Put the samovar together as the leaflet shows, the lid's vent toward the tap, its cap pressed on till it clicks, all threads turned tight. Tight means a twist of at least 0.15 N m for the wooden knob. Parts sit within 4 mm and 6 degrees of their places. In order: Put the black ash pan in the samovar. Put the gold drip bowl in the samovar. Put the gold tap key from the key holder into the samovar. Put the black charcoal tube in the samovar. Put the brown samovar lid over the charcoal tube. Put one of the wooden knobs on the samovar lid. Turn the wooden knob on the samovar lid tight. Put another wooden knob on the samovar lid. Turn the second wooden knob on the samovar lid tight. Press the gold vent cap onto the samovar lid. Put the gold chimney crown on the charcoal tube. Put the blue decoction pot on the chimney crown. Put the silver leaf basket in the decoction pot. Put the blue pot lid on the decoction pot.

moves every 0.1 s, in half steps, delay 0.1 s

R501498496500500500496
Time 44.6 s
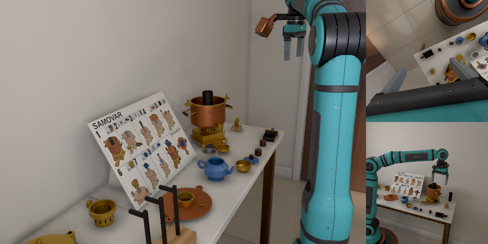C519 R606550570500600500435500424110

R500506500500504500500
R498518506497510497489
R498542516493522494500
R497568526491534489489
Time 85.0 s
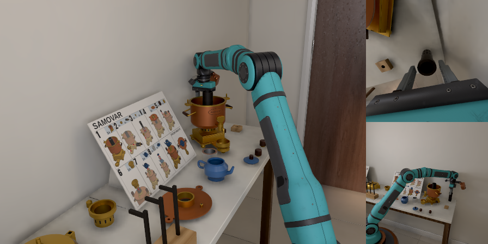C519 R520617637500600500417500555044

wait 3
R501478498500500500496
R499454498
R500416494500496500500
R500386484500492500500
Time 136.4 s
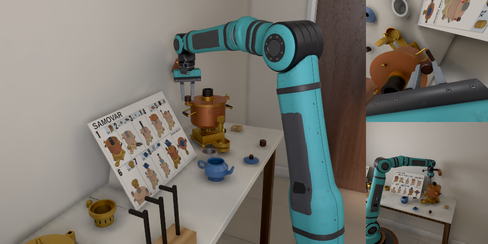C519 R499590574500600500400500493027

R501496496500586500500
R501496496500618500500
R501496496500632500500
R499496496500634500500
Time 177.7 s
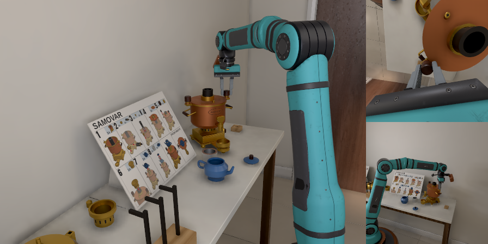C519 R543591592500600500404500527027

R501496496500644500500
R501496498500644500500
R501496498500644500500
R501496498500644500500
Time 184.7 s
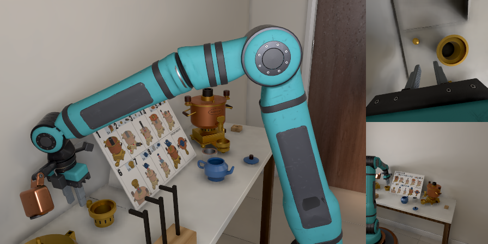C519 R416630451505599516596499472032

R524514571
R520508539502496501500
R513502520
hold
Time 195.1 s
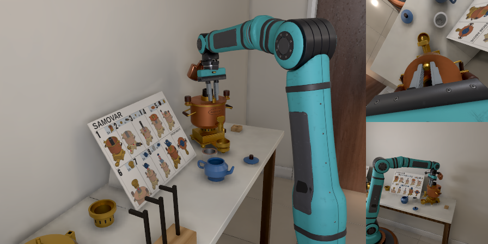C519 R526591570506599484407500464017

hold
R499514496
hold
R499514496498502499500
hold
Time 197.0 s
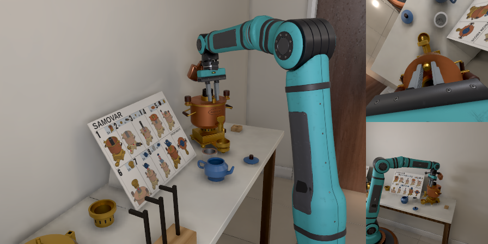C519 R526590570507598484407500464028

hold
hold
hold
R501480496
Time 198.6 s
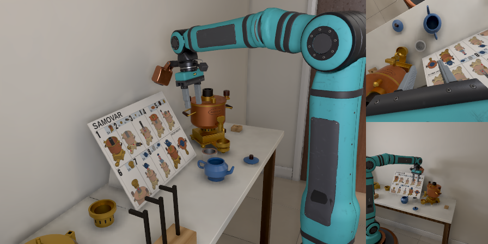C519 R501585525510599493442501419060

R423512358502450507506
R423512358500448506500
R423514358500448506506
R423516358500448506500
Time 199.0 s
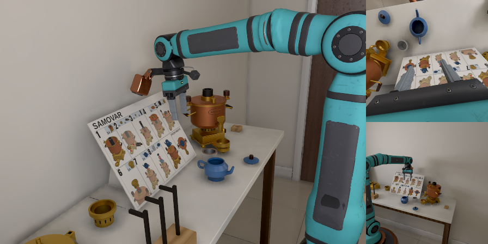C519 R489587502509600498468501405072

R423520358500450506505
R425526359498450506500
R424534361498450506506
R426544363498450508500
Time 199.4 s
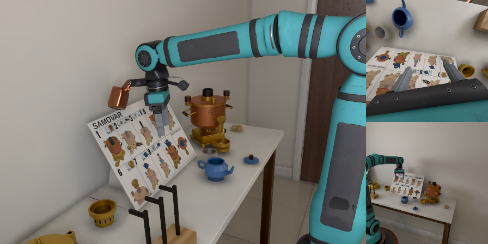C519 R476591479507600501496501400083

R425552365498452508505
R427560368496452507500
R428568370496454505505
R427574374496454505500
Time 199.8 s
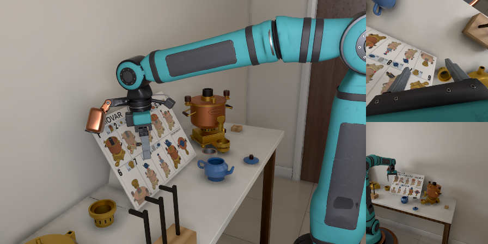C519 R464600458504600502524501403093

R423576379496456505504
R411578394496458505500
R398578418496462505500
R390572463497474503500
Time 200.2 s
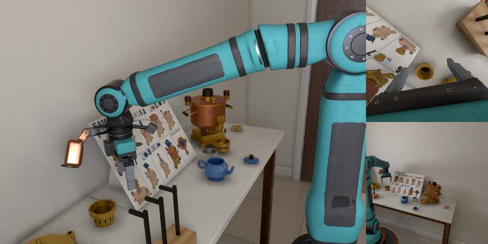C519 R450613440501600501547501412097

R393562504497486503500
R421554524
R454546523
R482530512
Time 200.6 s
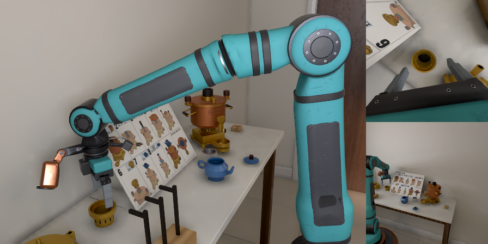C519 R436623441500600500552500415097

R495516505
hold
hold
hold
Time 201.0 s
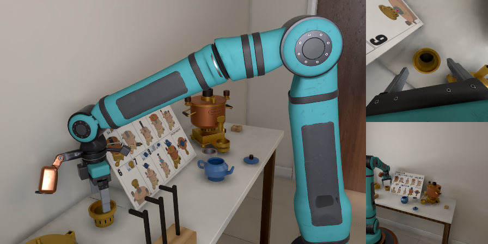C519 R435626442500600500552500415097

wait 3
R504498501
R506498502
hold
R504496501
hold
hold
R502510501500498500500
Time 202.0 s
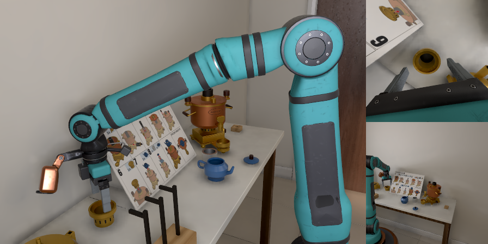C519 R435626442500600500552500415097

R503524503
R503538503
R504544501
R504540501
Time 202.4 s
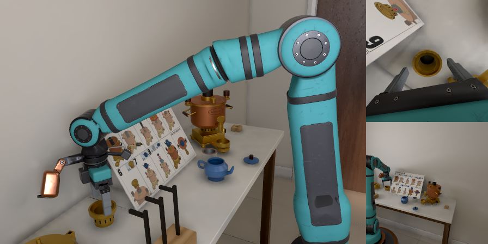C519 R435632442500600500553500415097

R502530501
R502516501
R502506501500500500500
hold
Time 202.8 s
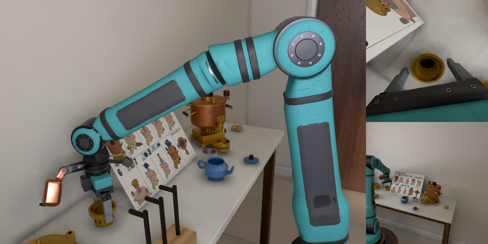C519 R435635442500600500553500415097

R504498499500500500476
hold
hold
hold
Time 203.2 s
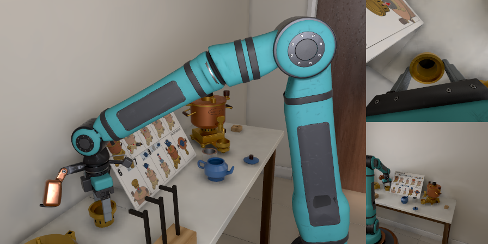C519 R436635442500600500553500415077

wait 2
R502478501500500500505
R507458498
R531438486
R562428471500502500500
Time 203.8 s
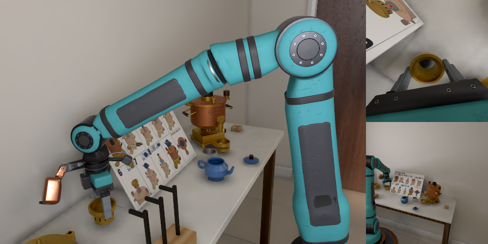C519 R438629441500600500553500415077

R594422476500508500500
R611418497500516500500
R602416543500526500500
R585412584500534500500
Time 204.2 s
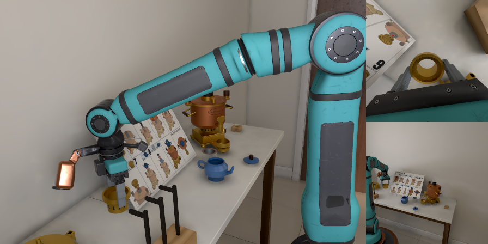C519 R452618440500600500547500412077

R569412610501538498500
R562410623501540498500
R561408625501542498500
R560408627502542501500
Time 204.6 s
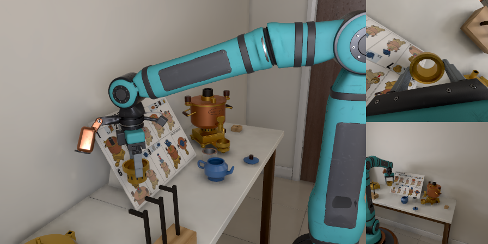C519 R463604459500600499526499403077

R560412627502544501500
R562420629502544499500
R564432636501546498500
R567444641501546498500
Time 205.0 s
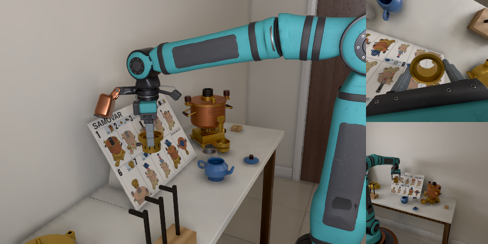C519 R474590482500600499498499400077

R568454645502548499500
R570460646502548499500
R570464646502548499500
R570464646502548499500
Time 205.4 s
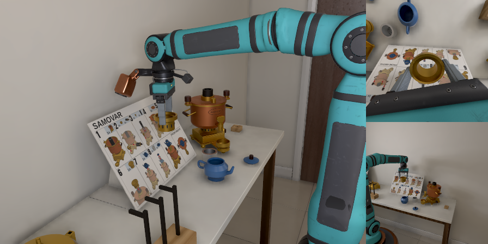C519 R484583505500600499471499404077

R570464646502548499500
R570464646502550499500
R570464646502550499500
R570464646502548499500
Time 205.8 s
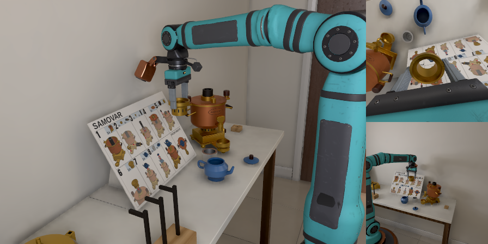C519 R495578528500600499446499416077

R569466648502548499500
R569466648501548498500
R572466646501550498500
R572464646501550498500
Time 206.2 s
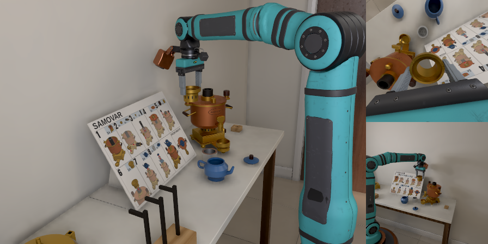C519 R505573549500600499428499431077

R570464646502548499500
R568466643502548501500
R563476634502544501500
R555488615500538500500
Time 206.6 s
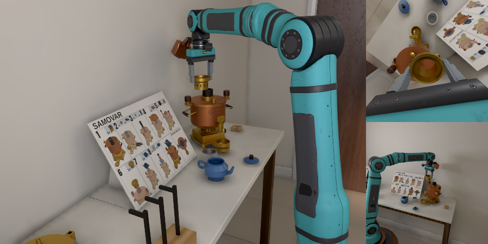C519 R516568572499600499412499453077

R538508579501526498500
R523522544
R510524515502506499500
hold
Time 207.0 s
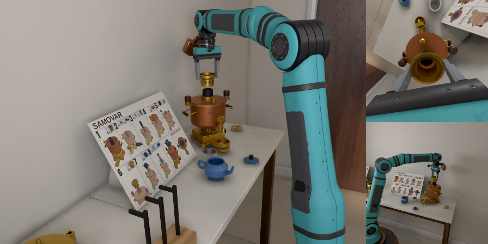C519 R521571583500600499407500463077

hold
hold
hold
R501498498
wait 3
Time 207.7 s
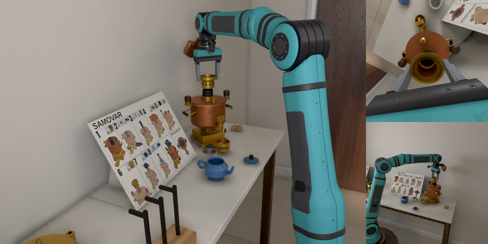C519 R521572583500600500407500464077

hold
hold
R499496496
R498496493
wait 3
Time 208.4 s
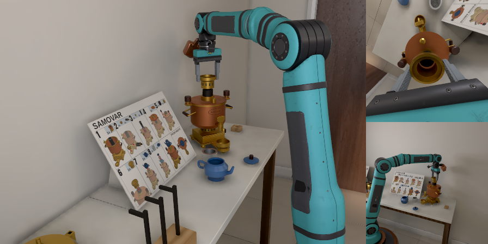C519 R521572582500600500407500464077

hold
R499502498498500499500
R499508498
R499514498
R501518498
R501524496
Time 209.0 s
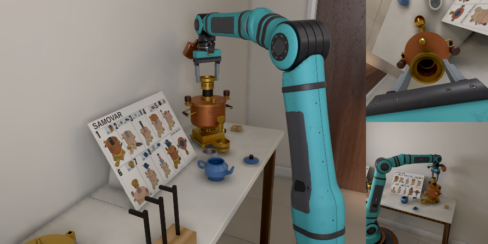C519 R521574583500600499407500464077

R501534496
R501540498
R501530498
hold
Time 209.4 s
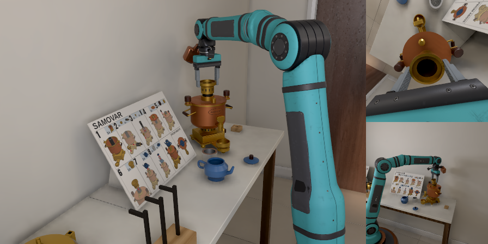C519 R521579583500600499407500464077

hold
hold
hold
R501498498500500500514
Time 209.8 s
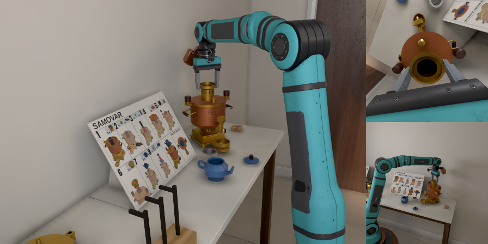C519 R521580582500600499407500464081

hold
hold
hold
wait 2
R499478496
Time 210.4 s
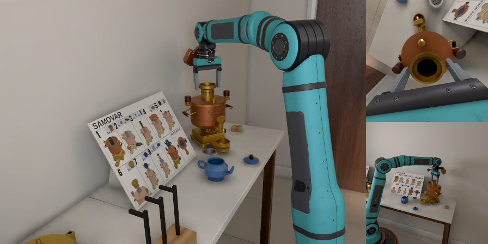C519 R521581583500600499407500464091

R500458492
R500436471500494500500
R501430442500488500504
R500446401502478501500
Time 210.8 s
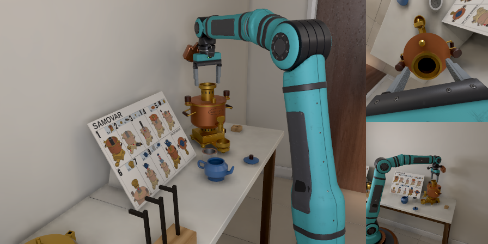C519 R521572578500600499408500460095

R502474366502472501500
R503514347500468500500
R503544345500468500504
R503570354500468500500
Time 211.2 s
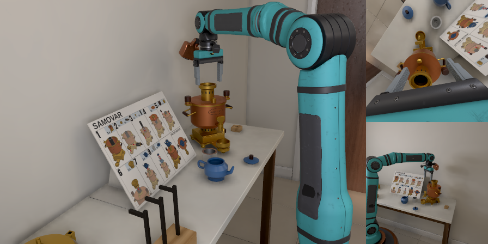C519 R521572557500600500415500447099

R501584359500470500500
R502594364499472502500
R503598368499472502504
R503600370499472502500
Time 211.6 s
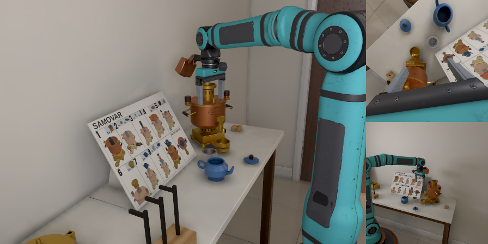C519 R521587535500600500426500433103

R502602372500472500500
R502602372500472500500
R504602374500474500503
R504598381499476502500
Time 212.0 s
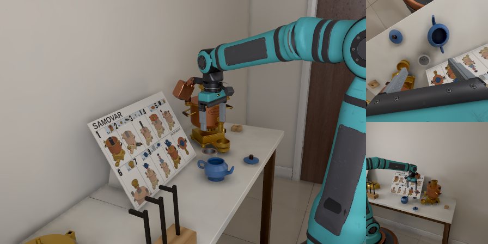C519 R521607512501600500439501421106

R504594395499478502500
R502580426
R502562457
R501538482498496499500
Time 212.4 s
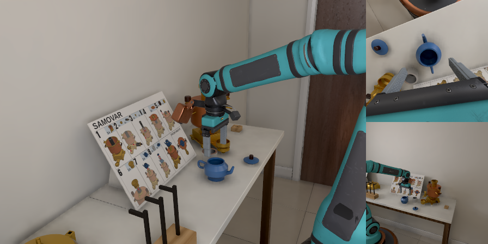C519 R522620500500600500445500416106

hold
R501506498
R501500498499500502500
hold
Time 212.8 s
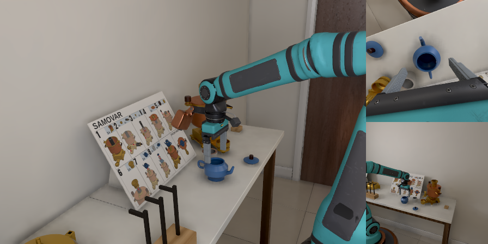C519 R522621500501600500446500416106

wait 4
R502498501
hold
hold
hold
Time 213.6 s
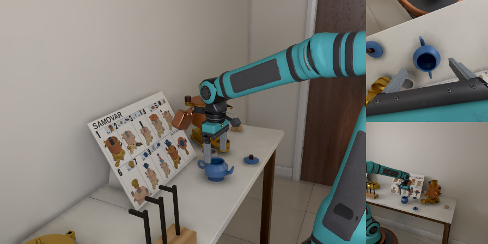C519 R522621500500600500446500416106

R502512501
R504526501
R504546501502500499500
R502558501
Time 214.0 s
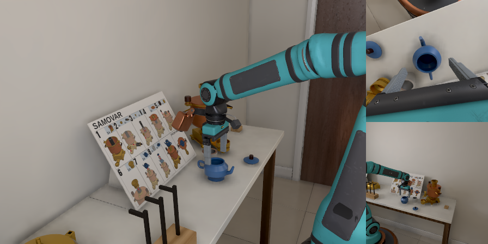C519 R522625500500600500446500416106

R502562501
R500558500
R502544499
R501532498
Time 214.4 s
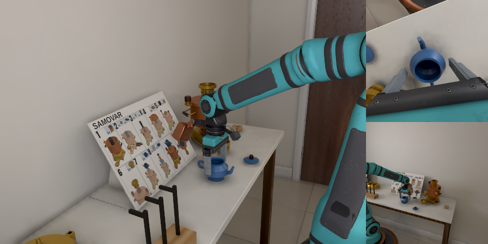C519 R522635500501600500446501416106

R501518498
hold
hold
R502498499500500500476
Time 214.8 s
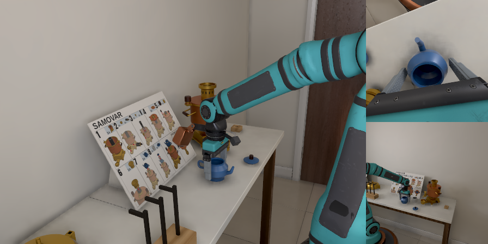C519 R522637500501600501446501416106

hold
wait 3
R501498498499500502495
hold
hold
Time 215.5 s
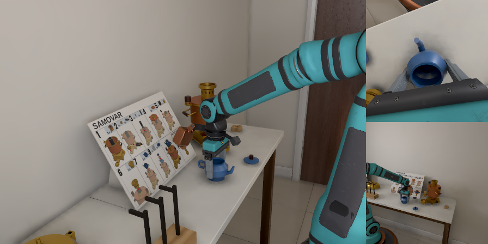C519 R522637500500600501446501416086

hold
R500480500
R501460502500504500500
R508428515500516500500
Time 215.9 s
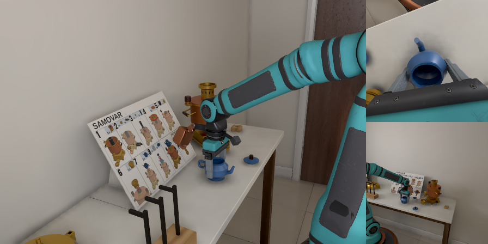C519 R522635500500600500446500416086

R514404531500530500500
R524388554500552500500
R530378573500568500500
R534376586501578498500
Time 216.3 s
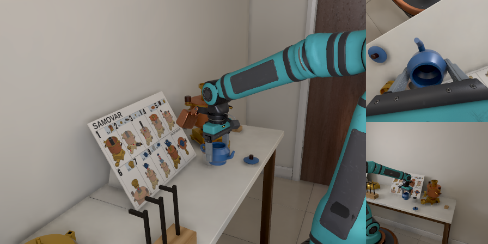C519 R526616509499600500423500436086

R538374589501582498500
R537374591501582498500
R539372592501584498500
R537372591501584498500
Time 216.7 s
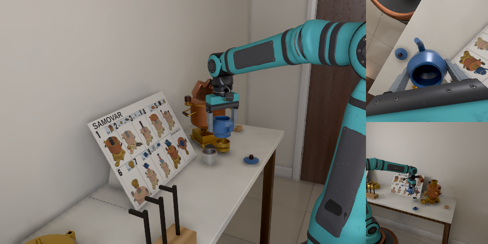C519 R532596524500600500403500478086

R537374591501584498500
R532376594501584498500
R527382599501584498500
R514392608501586498500
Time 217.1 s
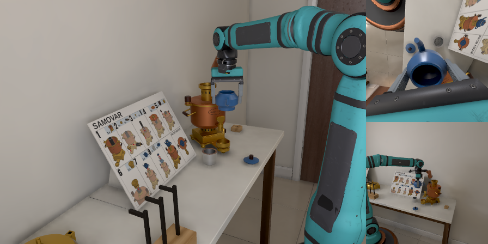C519 R536579538500600500402500519086

R497406615501586498500
R478426627501586498500
R458444631500584500500
R442464635500580500500
